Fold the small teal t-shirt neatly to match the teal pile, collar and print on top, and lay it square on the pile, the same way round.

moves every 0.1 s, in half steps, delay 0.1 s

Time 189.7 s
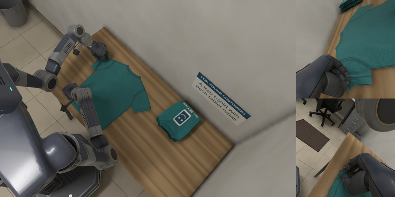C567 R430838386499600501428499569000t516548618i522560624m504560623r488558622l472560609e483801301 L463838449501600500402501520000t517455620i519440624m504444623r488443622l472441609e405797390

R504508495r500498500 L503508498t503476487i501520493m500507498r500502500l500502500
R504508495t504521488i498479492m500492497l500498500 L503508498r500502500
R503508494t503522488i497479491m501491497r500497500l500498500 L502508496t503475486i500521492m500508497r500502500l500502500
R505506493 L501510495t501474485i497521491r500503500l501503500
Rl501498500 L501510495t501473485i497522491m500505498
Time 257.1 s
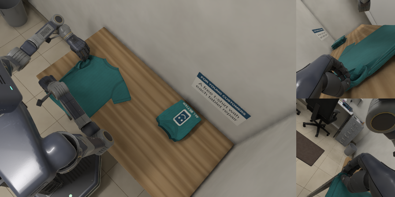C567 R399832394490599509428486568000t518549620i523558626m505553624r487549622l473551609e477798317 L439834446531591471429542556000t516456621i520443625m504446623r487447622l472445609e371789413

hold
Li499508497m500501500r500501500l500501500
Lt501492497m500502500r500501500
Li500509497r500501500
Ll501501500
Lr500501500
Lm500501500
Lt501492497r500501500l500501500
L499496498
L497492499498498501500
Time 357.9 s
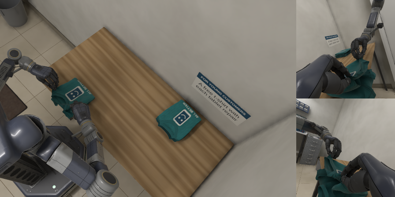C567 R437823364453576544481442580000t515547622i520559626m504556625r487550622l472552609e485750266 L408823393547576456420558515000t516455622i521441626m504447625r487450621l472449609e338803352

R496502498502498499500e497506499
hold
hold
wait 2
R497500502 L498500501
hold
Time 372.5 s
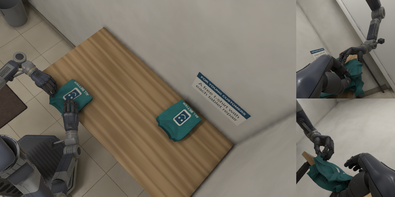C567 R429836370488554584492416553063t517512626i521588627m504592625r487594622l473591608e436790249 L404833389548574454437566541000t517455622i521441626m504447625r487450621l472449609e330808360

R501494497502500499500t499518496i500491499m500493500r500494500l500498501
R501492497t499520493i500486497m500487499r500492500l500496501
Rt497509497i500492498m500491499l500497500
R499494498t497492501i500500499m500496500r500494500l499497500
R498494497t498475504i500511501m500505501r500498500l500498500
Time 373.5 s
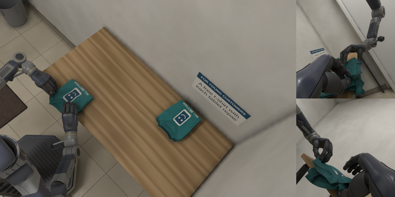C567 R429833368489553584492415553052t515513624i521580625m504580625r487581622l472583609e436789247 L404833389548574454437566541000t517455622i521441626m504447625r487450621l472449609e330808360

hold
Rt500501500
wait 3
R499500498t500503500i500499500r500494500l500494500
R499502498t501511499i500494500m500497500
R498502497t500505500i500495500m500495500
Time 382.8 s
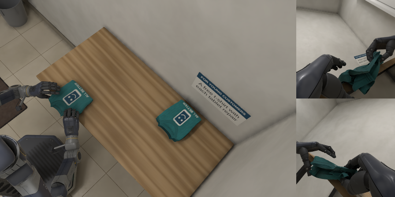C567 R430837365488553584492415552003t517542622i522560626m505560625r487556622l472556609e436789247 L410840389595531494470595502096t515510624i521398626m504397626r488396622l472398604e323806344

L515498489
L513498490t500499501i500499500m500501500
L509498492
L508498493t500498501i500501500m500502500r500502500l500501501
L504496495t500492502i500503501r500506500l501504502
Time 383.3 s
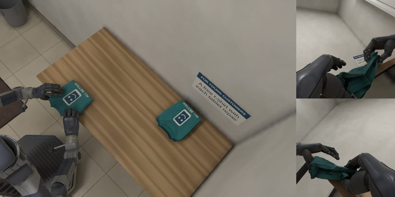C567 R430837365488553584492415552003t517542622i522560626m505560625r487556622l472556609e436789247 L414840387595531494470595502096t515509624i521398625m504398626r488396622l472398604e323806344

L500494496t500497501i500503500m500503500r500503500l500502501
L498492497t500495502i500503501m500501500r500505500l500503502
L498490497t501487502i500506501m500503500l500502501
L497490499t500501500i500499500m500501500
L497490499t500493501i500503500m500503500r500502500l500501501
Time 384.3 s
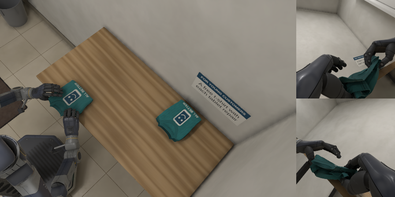C567 R430837365488553584492415552003t517542622i522560626m505560625r487556622l472556609e436789247 L413837385595531494469595502078t515499626i521407627m504405625r487405622l472404606e321805341

L493494495t500477500i499509500l500502501
L493492495t500476499i500508500m500505500r500502500l500503501
L495492496t499479498m500504499r500503500l500503501
L496494498t498483497i500505499m500504499r500504500l500503501
L496492500t499485497i500503499r500504500l500503501
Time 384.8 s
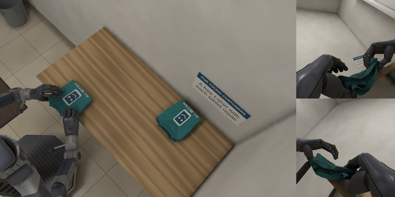C567 R430837364488553584492415552003t517542622i522560626m505560625r487556622l472556609e436789247 L412836384595531494469595502058t517488627i521418627m504412625r487408621l472407608e321805339

L495490499t500480496i500505499m500505500r500505500l500504501
L493488500t500476495i500507498m500508500r500507500l500504501
L493488500t499482497i500503499m500505500r500504500l500504501
L493486500t499493499i500495500m500499501r500501500l500501500
L496496500t496514500i500489500m500495500r500498500
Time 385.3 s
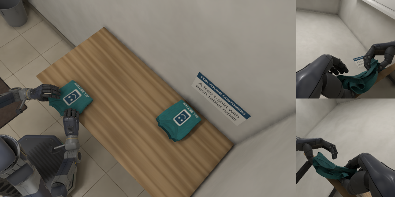C567 R429837364488553584492415552003t517542622i522560626m505560625r487556622l472556609e436789247 L411834384595530494470595502036t518474623i521425625m504420625r487416621l472413609e321804338

L497500499t498512501i500496500m500500501r500504500l500502500
L497500499t498512500i500497500m500499500r500501500l500501500
L497500499i500502500m500502500r500503500l500503500
L496498498t499504500m500501500
L496498498t500497500i500504500m500504500r500504500l500504500
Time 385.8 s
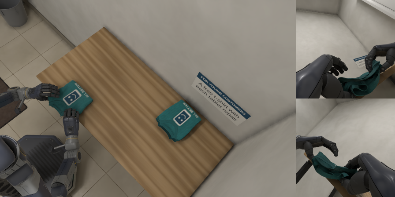C567 R430837365488553584492415552003t517542622i522560626m505560625r487556622l472556609e436789247 L411833384595530494470595502056t515489624i521418625m504418625r487417622l472416609e320804337

L495496499t501491500m500502500r500506500l500505500
L496494500t500496500m500503500r500503500l500502500
Lt500491499i500505499m500503499r500506500l500506500
L497496499t500501500i501500500m500501500r500499500l500499500
Li500499500
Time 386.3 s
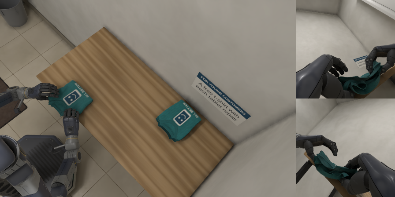C567 R430837364488553584492415552003t517542622i522560626m505560625r487556622l472556609e436789247 L410832384595531494470595502043t515481624i521424625m504422625r487424622l472422609e320804337

hold
Li500499500
hold
Lt500496500i500504500m500504500r500504500l501504500
L497502499t500493500m500502500r500506500l501506500
Lt500497500i500503500m500503500r500503500l500503500
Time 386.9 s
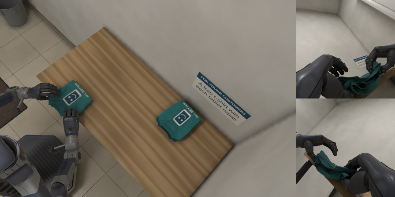C567 R430837364488553584492415552003t517542622i522560626m505560625r487556622l472556609e436789247 L410833384595531494470595502041t515480624i521425625m504424625r487426622l473424609e320804337

L496502500t500496500i500502500r500505500l500505500
L496504500t501488498i500507499m500505499r500505500l500505500
L497504499t500499500i500502500m500502500r500504500l500504500
L497502499t500493499i500505500m500503500r500503500l500503500
L497502499t499501501i500501501m500502501
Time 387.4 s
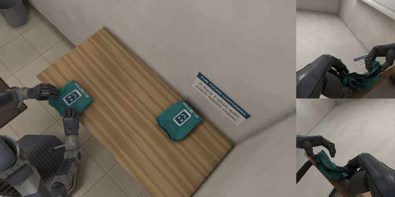C567 R430837364488553584492415552003t517542622i522560626m505560625r487556622l472556609e436789247 L410834384595530494470595502032t516475624i521429625m504427625r487430622l472428609e320804337

L497504499t500498500i500501500m500501500r500503500l500503500
L497504499t501489497i500506498m500504499r500503500l500503500
L497504499t500497500i500505500m500505500r500503500l500504500
Lr500502500
L496502500t499502502i500502501m500504500r500503500l500503500
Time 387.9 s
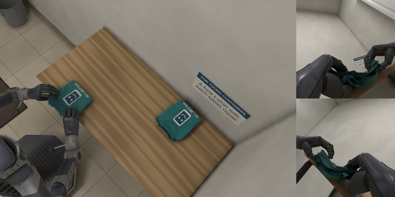C567 R430837364488553584492415552003t517542622i522560626m505560625r487556622l472556609e436789247 L409835384595530494470595502020t515469624i521435625m504433625r487434622l472433609e320804337

L496504500t500501501i500501500m500501500r500504500l500504500
L497504499t501492498i500505499m500503499r500505500l500505500
L497504499t502480493i500511496m500506498r500505500l500504500
L497504499t503471488i499516495m500509497
L497504499l500502500
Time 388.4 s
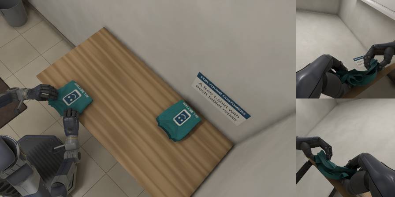C567 R430837364488553584492415552003t517542622i522560626m505560625r487556622l472556609e436789247 L409836384595530494470595502005t516460622i521441624m504439624r487441622l472439609e321804338

L497502499i499512496r500502500
L497502499t502480491i500514495m500505499l500502500
L496504500t503479490i500515494m500506498r500502500l500502500
L496504500r500502500
L497504499i499516495m500507498r500502500l500502500
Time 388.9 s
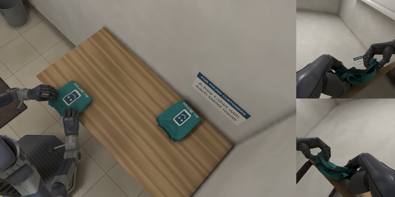C567 R430837364488553584492415552003t517542622i522560626m505560625r487556622l472556609e436789247 L409837384595530494470595502004t516459622i521440625m504440624r487443622l472441609e321804338

hold
Lt502478490i500516494r500502500
Lt503477489i500517493m500507497r500502500l501502500
Lt503476489r500502500
hold
Lm501507497
Lr500502499
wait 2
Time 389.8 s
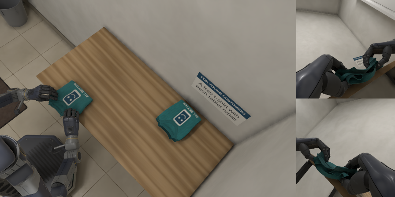C567 R430837364488553584492415552003t517542622i522560626m505560625r487556622l472556609e436789247 L409837384595530494470595502003t516459622i521441625m504441624r487446622l473444609e321804339

R498496501 L497496499
R498492501 L498492501498498501500
R500488500 L500488500
R500484500 L500484500501500502500
R500482500 L500482500
R499480503498502501500 L501480502
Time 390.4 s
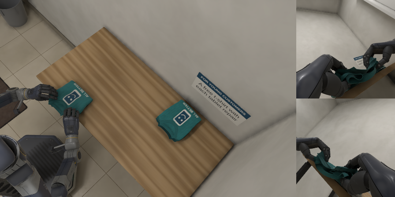C567 R430835365488553584492415553002t517542622i522560626m505560625r487556622l472556609e437787246 L409835384595532494468595502003t516459622i521441625m504441624r487446622l473444609e320804336

R501478502 L501478502499500503500
R501474502 L501476502
R502472503 L502472503
R503472505500502500500 L503470505501500502500
R506470506 L506470506
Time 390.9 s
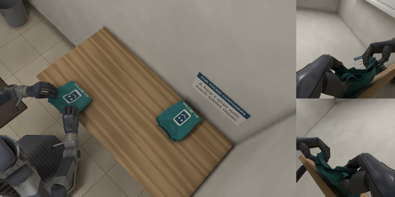C567 R431828366489554584493416553002t517542622i522560626m505560625r487556622l472556609e438785243 L410828385594533494467594502003t516459622i521441625m504441624r487446622l473444609e319803334

R506468506 L506468506499500503500
R507466508500502500500 L507466508499500503500
R508466507 L508466507501500502500m500508497
R511464507500502500500 L511464507501500502500
R510462510500502500500 L512464509499500503500i499518493
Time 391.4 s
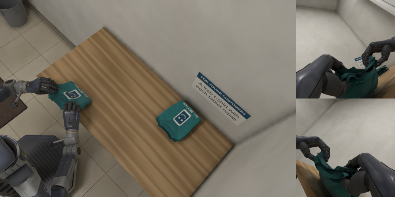C567 R433819368490554583494416554002t517542622i522560626m505560625r487555622l472556609e440782242 L413819387593536494464593502003t516459622i521441625m504442625r487446621l473444609e318802333

R513462511 L513462511499500503500l500501500
R515462510500502500500 L516462512502500503500
R518462511 L518462511t502475488
R520462511500502500500 L519462512499500503500
R521462513499504498500 L521460513499498503500
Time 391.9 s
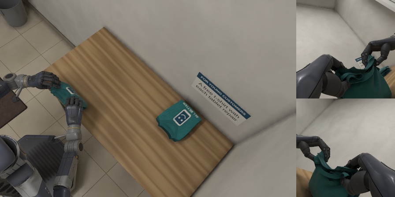C567 R438809371491555583495416554002t517542622i522560626m505560625r487555622l472555609e444779242 L417809390592539494461592503003t516459622i521441625m504442625r487447621l473445609e319803336

R523462512 L525462511500498504500
R527464510500502500500 L527462510500500504500
R529464511500502500500 L528462512
R530464513500502500500 L531466514501500502500
R533466513500504500500 L533466513500500504500
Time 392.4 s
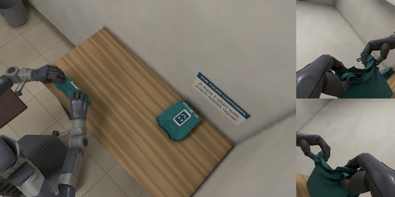C567 R446799374493555583496417555002t517542622i522560626m505560625r487555622l472555609e450775244 L425799394591542494458591502003t516459622i521441625m504442625r487447621l473445609e320806343

R537468511 L535466512
R537470511 L537468511501498502500
R538470510500502500500 L540470509502500503500
R542472508 L540470509500500504500
R543474507499504498500 L542474508
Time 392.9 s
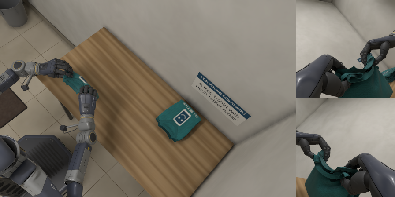C567 R457791378495555583497417555002t517542622i522560626m505560625r487555622l472555609e457769247 L437791397589546494455589503003t516459622i521441625m504442625r487447621l473445609e325808355

R543476507 L543476507499500503500
R543478507500502500500 L543476507502500503500
R545478506500502500500 L545478506502498503500
R547480505 L547482505
R546482504500502500500 L546484504499500503500
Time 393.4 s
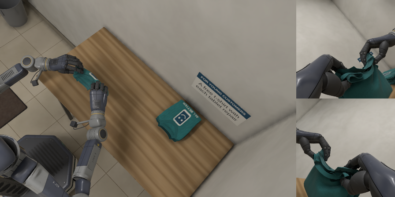C567 R471785380497556583498417556002t517542622i522560626m505560625r487555622l472555609e464761250 L450785399587548495452587503003t516459622i521441625m504442625r487447621l473445609e333808367

R546486504 L544484505
R545486502500502500500 L545486502501500502500
R542488501497502499500 L545488502502500503500
R542490501 L542488501
R541490499500502500500 L539490500499500503500
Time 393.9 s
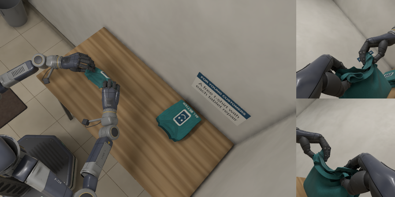C567 R485781381498557582499418557002t517542622i522560626m505560625r487555622l472555609e469754253 L465781400586551494449586504003t516459622i521441625m504442625r487447621l473445609e342805377

R538492499 L537492500
R534494499500502500500 L534494499
R532494500 L531494498501498502500
R530494499499502498500 L527494498
R524496498 L522496499
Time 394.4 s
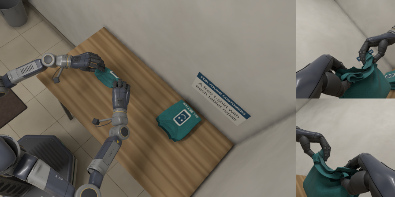C567 R496780381499557582500418557002t517542622i522560626m505560625r487555622l472555609e472750256 L475780400585553495447585503003t516459622i521441625m504442625r487447621l473445609e349802383

R518498499 L520496498500500500500
R513498499 L513496499
R506498499 L504498500
hold
L497496499
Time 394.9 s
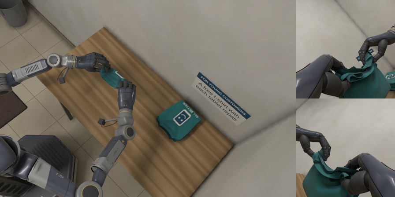C567 R499780381499557582500418557002t517542622i522560626m505560625r487555622l472555609e472749257 L479780400585553495447585503003t516459622i521441625m504442625r487447621l473445609e352800384

hold
hold
hold
hold
L496498500
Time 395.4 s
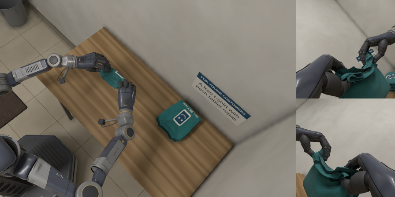C567 R499780381499557582500418557002t517542622i522560626m505560625r487555622l472555609e472749257 L479780400585553495447585503003t516459622i521441625m504442625r487447621l473445609e352800384

hold
hold
hold
hold
hold
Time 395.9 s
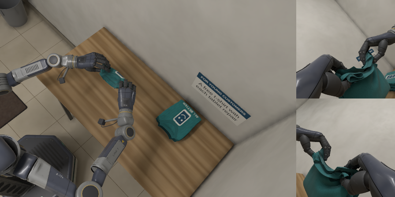C567 R499780381499557582500418557002t517542622i522560626m505560625r487555622l472555609e472749257 L479780400585553495447585503003t516459622i521441625m504442625r487447621l473445609e352800384

hold
Re493526500
Re485548497
Re483550498
Re482548501
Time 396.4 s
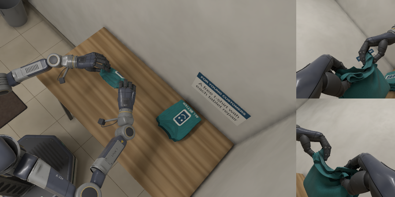C567 R499780381499557582500418557002t517542622i522560626m505560625r487555622l472555609e469757256 L479780400585553495447585503003t516459622i521441625m504442625r487447621l473445609e352800384

Re481548504
Re481548507
Re480548509
Re479546512
Re477546516
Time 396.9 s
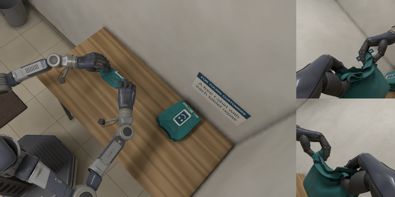C567 R499780381499557582500418557002t517542622i522560626m505560625r487555622l472555609e464770258 L479780400585553495447585503003t516459622i521441625m504442625r487447621l473445609e352800384

Re477548520
Re476548523
Re474546527
Re474544531
Re474540531
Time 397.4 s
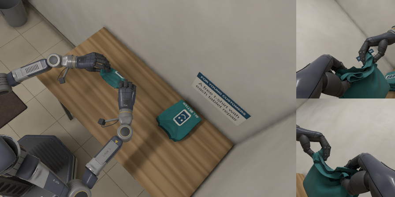C567 R499780381499557582500418557002t517542622i522560626m505560625r487555622l472555609e456783264 L479780400585553495447585503003t516459622i521441625m504442625r487447621l473445609e352800384

hold
hold
hold
hold
hold
Re494508510
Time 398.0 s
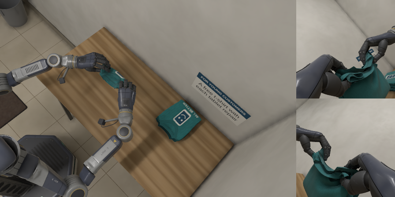C567 R499780381499557582500418557002t517542622i522560626m505560625r487555622l472555609e454786266 L479780400585553495447585503003t516459622i521441625m504442625r487447621l473445609e352800384

Re485522522
Re480528533
Re477528536
Re476526539
Re479526540
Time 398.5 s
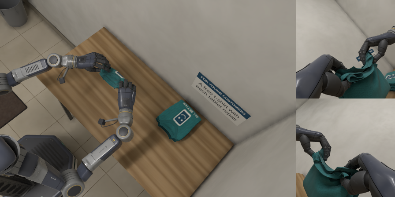C567 R499780381499557582500418557002t517542622i522560626m505560625r487555622l472555609e448793274 L479780400585553495447585503003t516459622i521441625m504442625r487447621l473445609e352800384

Re479522540
Re480518542
Re482514541
Re484512540
Re484510540
